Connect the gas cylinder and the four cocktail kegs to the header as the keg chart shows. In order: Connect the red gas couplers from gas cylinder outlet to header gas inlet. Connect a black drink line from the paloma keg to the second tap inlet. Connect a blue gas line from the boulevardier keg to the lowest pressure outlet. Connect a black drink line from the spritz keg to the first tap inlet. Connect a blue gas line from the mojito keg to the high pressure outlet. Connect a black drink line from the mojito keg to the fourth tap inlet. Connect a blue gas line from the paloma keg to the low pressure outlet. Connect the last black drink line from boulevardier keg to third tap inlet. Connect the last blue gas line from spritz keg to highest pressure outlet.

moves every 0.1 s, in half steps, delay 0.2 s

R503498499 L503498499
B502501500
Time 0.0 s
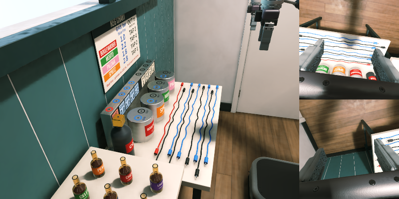C532 R654593589500600500464500407094e687489549 L606572454501600500464500407094e663480435

R501498498 B509505501
B517511501
L493502495 B526517502
B535522502
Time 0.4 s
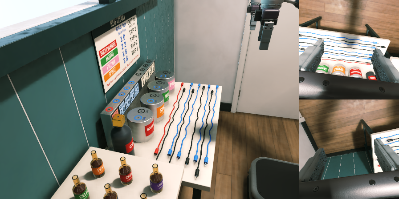C532 R652593589499600500464500407094e683489548 L604572453500600499464499407094e659480435

B543527503
L494502500 B548531503
B553534504
B557536504
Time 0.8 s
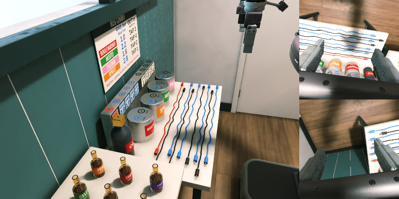C532 R630593584500600500465500406094e663489544 L583572448501600500465500406094e640480430

B559537504
B560538504
B560538504
B559537504
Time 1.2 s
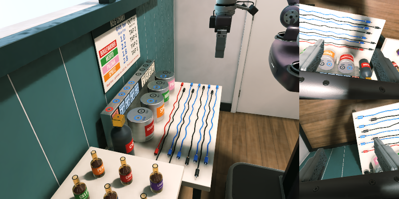C532 R597593576500600500466500406094e634489538 L552572440501600500466500406094e613480424

B555534503
B551532503
B545528503
B538524503
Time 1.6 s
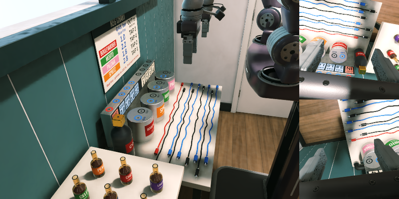C532 R572593571500600500467500406094e607489532 L528573434501600500467500406094e587480417

B530519502
B522515501
B514509501
hold
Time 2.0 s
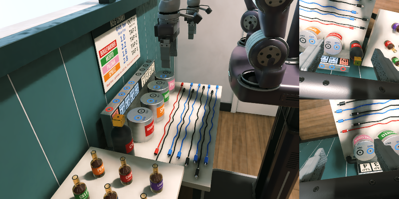C532 R555593566500600500468500405094e591489528 L512573429501600500467500406094e572480413

hold
hold
hold
hold
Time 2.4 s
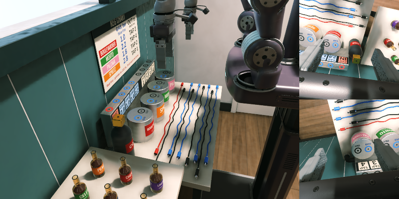C532 R555593566500600500468500405094e589489527 L512572429501600500467500405094e570480413

hold
hold
hold
hold
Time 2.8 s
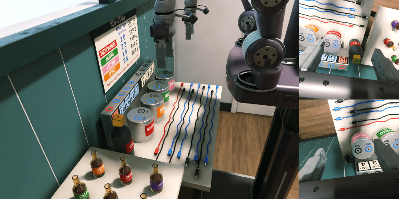C532 R555593566500600500468500405094e589489528 L511573429501600500467500405094e570480413

R504510500503492493460 L503514499494508498460
R504524500505482482460 L503534499486516492460
R504542501506468472460 L500558500476528489460
R503554503509458465479 L497574501469538486480
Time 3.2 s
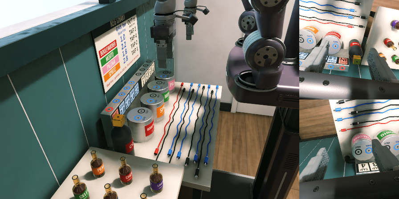C532 R556595566505600502473503404055e587491529 L512576429503600495462497407054e566481415

R505560504511452459500 L499582504467544485500
R507558505513452460500 L499582502467546485500
R507556505514450463500 L499580502469548486500
R507556505514450465500 L500580500471548487500
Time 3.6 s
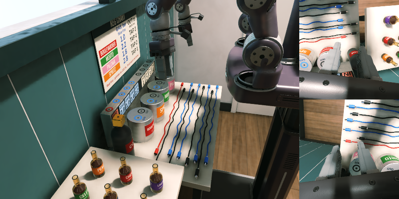C532 R556607568529594515508513401034e574499531 L511592430509595471436483425034e551488425

R502556505514448465500 L499582502473548487500
R500556504513448466500 L496584505475548488500
R500558506512446468500 L493584506475550488500
R500560506512444470500 L493586506476552489500
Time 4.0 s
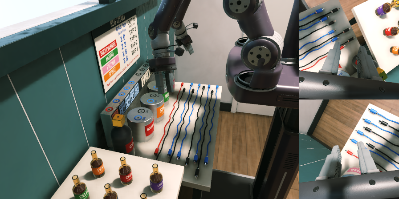C532 R556619569543583537546515413034e561511531 L511609430504586449413479456034e539501439

R498562506508442473500 L495590507479552488500
R494564504508442475500 L495592509483552489500
R493568502506442479500 L491596512483554489500
R490574503503440482500 L490602513485556488500
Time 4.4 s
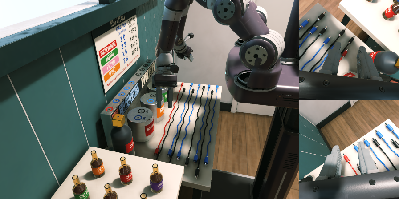C532 R555632571539571559579507439034e551526528 L509628432491577437401484494034e533518453

R489584502497438486500 L490608515490554487500
R487594501493438491500 L488610515492554486500
R481606499487438501500 L485614516496552488500
R479612498482442508500 L486610514500546489500
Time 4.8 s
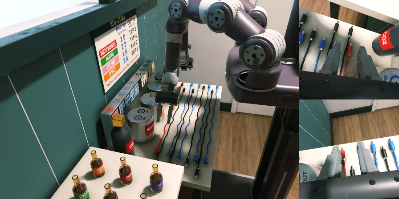C532 R552650572518568571597496478034e547542528 L507651435474573437406495533034e531540463

R484592496486464509500 L487588510503528493500
R491562496493486506500 L490556505
R496530499 L493528502502502501500
hold
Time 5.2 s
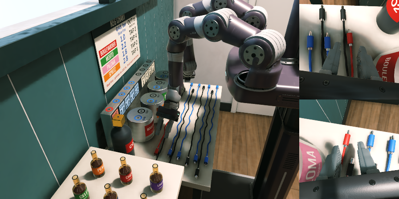C532 R549669572497574567600499505034e549557533 L504669437465574443415501553034e530557465

hold
hold
hold
hold
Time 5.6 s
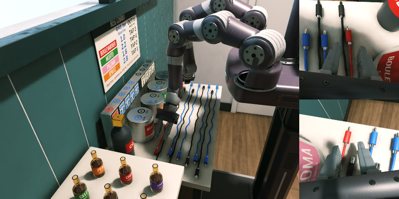C532 R549670572497574567600500505034e550559533 L504670437465574443415500553034e530558465

hold
R501496498
hold
hold
hold
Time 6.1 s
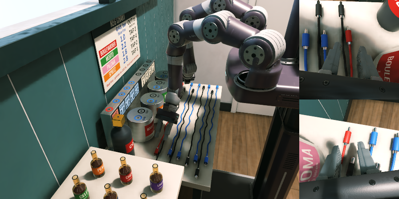C532 R549670572497575567600500505034e550558533 L504670437465574443415500553034e530558465

R486504518500502504497 L486504482502500501491
R476512540501506509500 L473512466
R486514546499508513500 L472518455500502500500
R503514537499506513500 L482518457
R509520521 L494520472
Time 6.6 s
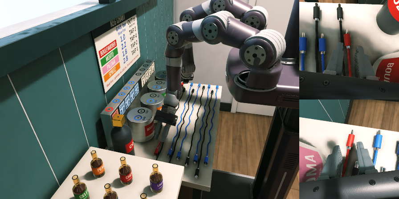C532 R545672577496574567600504502031e551561538 L500672433465575444415500553025e526560460

R506524507 L498524489
R503524499 L499526497
R501520496 L501522498
R501512498 L503512499
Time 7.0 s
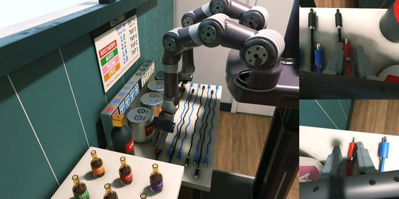C532 R546677581494574567600508500031e553566540 L499677428464574443416500554025e524565457

R501502498
hold
hold
R501502498 L501502498
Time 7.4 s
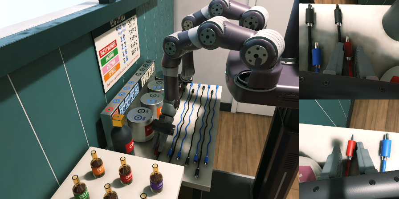C532 R546679581494574567600508500031e553568540 L499679428464574443416500554025e524567457

R501506498
L501502498502500501500
hold
R501508498499500502500
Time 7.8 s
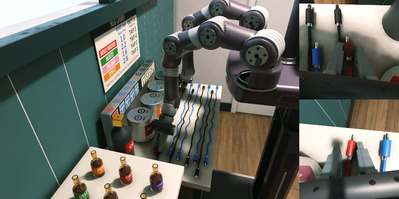C532 R546679581494574567600508500031e553568540 L498679428464574444416500554025e524567457

hold
hold
R501504498497500501469 L501502498500500500475
R501502498
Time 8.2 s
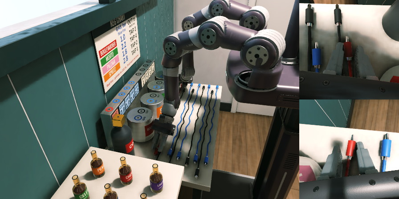C532 R546679581494573568600508500031e553568540 L498679428464574444416500554025e524567457

hold
hold
hold
hold
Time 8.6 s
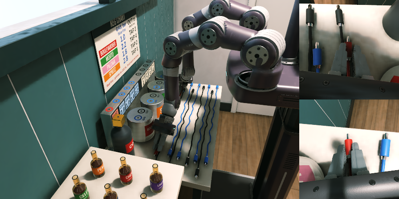C532 R546679581494574567600509500014e553568540 L499679428464574443416500554015e524567457

hold
L501500498500500500500
hold
hold
hold
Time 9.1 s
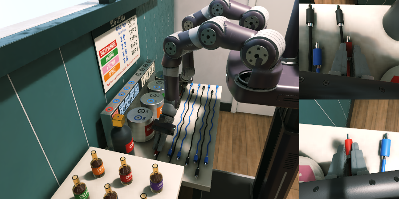C532 R546679581494574567600509500014e553568540 L499679428464574443416500554015e524567457

hold
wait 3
L501498498500500500520
hold
hold
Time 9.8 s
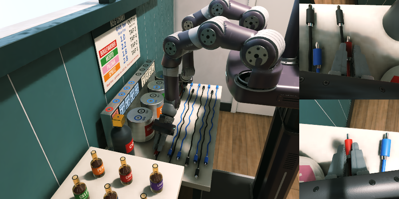C532 R546679581494574567600509500014e553568540 L499679428464574443416500554023e524567457

hold
L500496500
L500486500502500501500
L502472505
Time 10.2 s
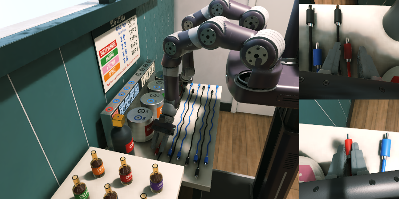C532 R546679581494574567600509500014e553568540 L499679428464574443416500554035e524567457

L517464524
L529464541
L527474541
L518486524
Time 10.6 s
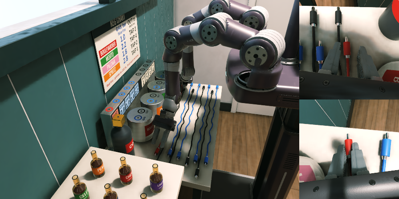C532 R546679581494574567600509500014e553568540 L501672433464574444416499554035e527560461

L509496510
hold
hold
L500498500
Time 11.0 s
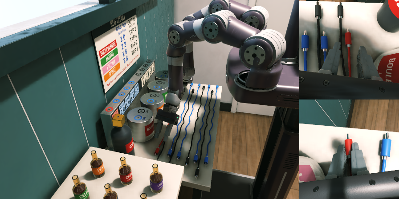C532 R546679581493574567600509500014e553568540 L504671436464574444416500554035e530559464

L497500497500498500491
L489506485500494500500
L479512471500488500500
L481514460500484500500
L487516463500484500500
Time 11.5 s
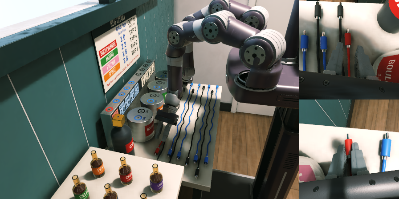C532 R546679581493574567600509500014e553568540 L502672435466574443414500551026e527560461

L494520476
L499524491
L503524499
L502520501502500501500
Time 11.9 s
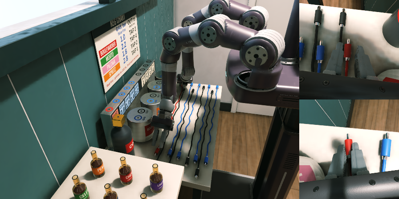C532 R546679581493574567600509500014e553568540 L499676429471574440410500544026e524565458

L501512498
L501504498
hold
hold
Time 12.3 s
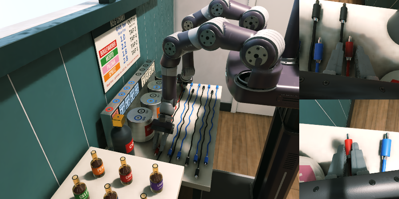C532 R546679581493574567600509500014e553568540 L500679429471574440410500543026e524567458

L501502498500500500475
hold
hold
L498500499
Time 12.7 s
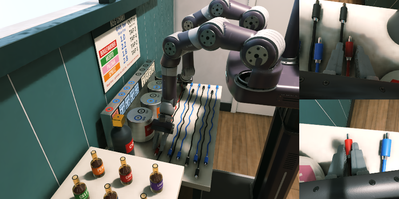C532 R546679581493574567600509500014e553568540 L500679429471574440410500543015e524567458

hold
hold
hold
R514486492 L504488500
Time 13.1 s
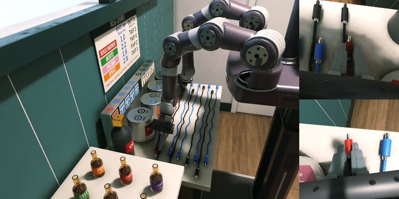C532 R546679581493574567600509500014e553568540 L500679429471574440410500543015e524567458

R528466483498502499500 L511470500504500500500
R549436468492514499500 L519446501517498496500
R561414447483526500500 L530426501530494490500
R546404426480528503500 L534418500537488487500
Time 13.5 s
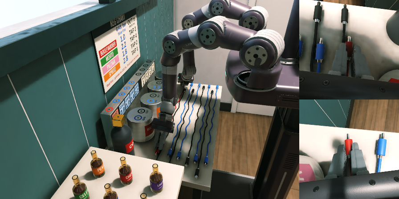C532 R550675579494575566600509499014e554560540 L501675429471576442410499544015e524560457

R516408410481522504500 L533420502539484487500
R474426402484512509500 L528424500540482490500
R444442397484506513500 L522426498540480492500
R423454395484504519500 L514430492539476494500
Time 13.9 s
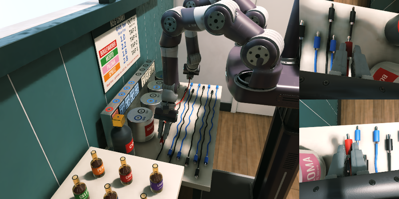C532 R556656563502583556598510481014e553538530 L507659430481590462407495535015e524535447

R414458396484504524500 L504434489537474497500
R411460397484506526500 L496440483537472499500
R411462397481506527500 L489444479533470502500
R409462396477510527500 L480450475533468504500
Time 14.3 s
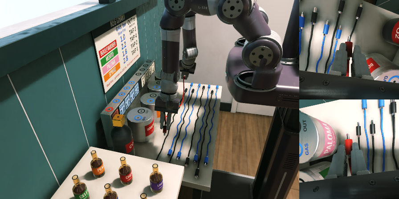C532 R541647542492588548595521477014e551527512 L509645429488598485402491517015e528518431

R409462396474512529500 L471456474533468504500
R408460395471514530500 L464460471533470504500
R409460396471514530500e510474457 L459462467532470506500
R410458394468516528500e508478462 L455464466534470507500
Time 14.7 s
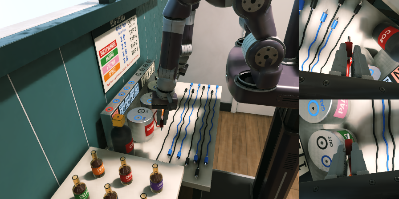C532 R521639519476591533586536463014e553519499 L503634424486599509401487489015e531510416

R410458394466516527500e509484467 L450464463533472509500
R409456392462516526500e507490471 L447460460535474509500e503498437
R409456392460518525500e506496472 L444456457537476510500e503502437
R411456392458518525500e505502476 L441454453537480510500
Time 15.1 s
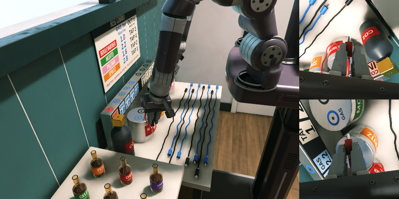C532 R505632500464591518575540447014e554516492 L494628417479594526406488468015e531508402

R410456394456516524500 L436454454535486509500
R410456394455516521500 L433454461532492510500
R405458397453516521500 L430454475530500512500
R399464401452516520500 L431460507529514509500
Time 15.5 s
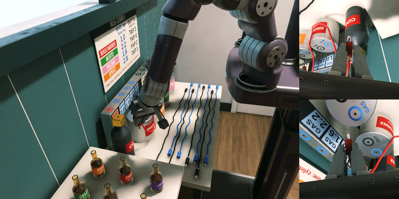C532 R485623475450586496559531426014e555518487 L479618407468582548412493453015e530510390

R394470408450514519500 L437468540526524506500
R386480417450514519500 L454484568523530502500
R386488428454514519500 L473494580518528498500
R407492447469508514500 L486500570511518498500
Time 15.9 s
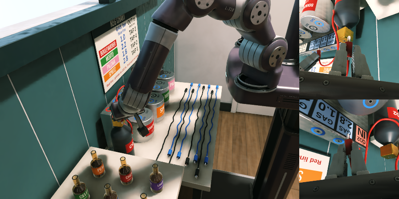C532 R466618458440577477549512414014e550529484 L467612410471571564407497462015e523517388

R438494465 L492500548
R470496482496500505500 L499498525
hold
hold
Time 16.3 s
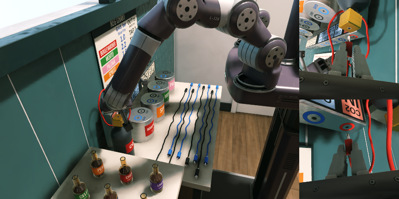C532 R449618448434568468544500410014e543538481 L463612422480567571404500472015e519520392

hold
hold
hold
R505498504 L503498503
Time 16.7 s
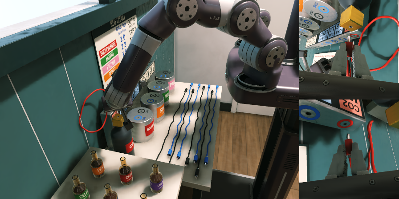C532 R449617448433567468544500410014e543539481 L463612423479567571404500472015e519520392

L505498504
hold
hold
hold
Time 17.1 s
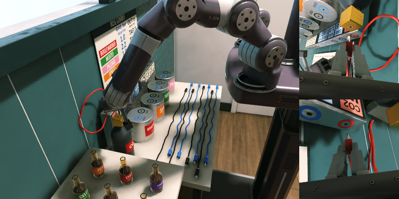C532 R449617448433567468544500410014e543539481 L463612423479567571404500472015e519520392

R504508501 L499508508
R506518502 L499520514
R505522504 L499526513
R503518503 L502524507
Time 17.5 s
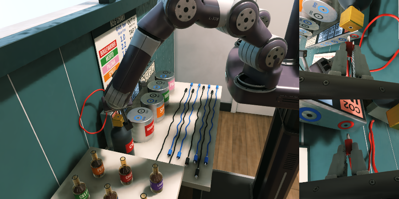C532 R449620448433567468544500410014e543541481 L463615424480567572404500472015e518522393

R504516501 L503518503
R504516500 L504516501
R504516500 L503516499
R504516501 L502516501
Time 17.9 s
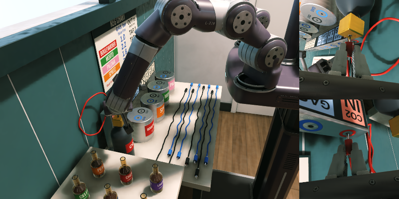C532 R449624448433567468544500410014e543545481 L463619425479567571404500472015e516525393

R504514501 L502512501
R504512501
hold
hold
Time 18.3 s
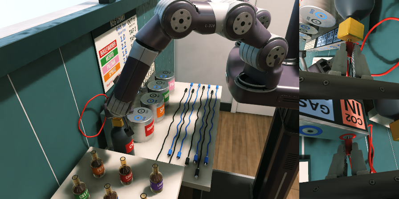C532 R449625448433566467544500410014e543547481 L463621425479566572404500472015e516527392

R506522502 L502516501
R506538500 L502526501
R508548501 L502532501
R510554502 L501534503
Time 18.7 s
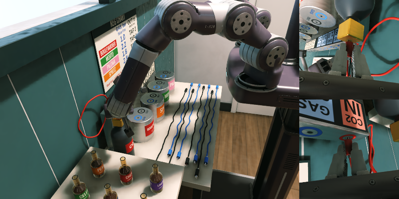C532 R449625448431565467544500410013e543549482 L463622425479565573404499472014e515528392

R510548502 L499530502
hold
hold
R507528503 L499516502
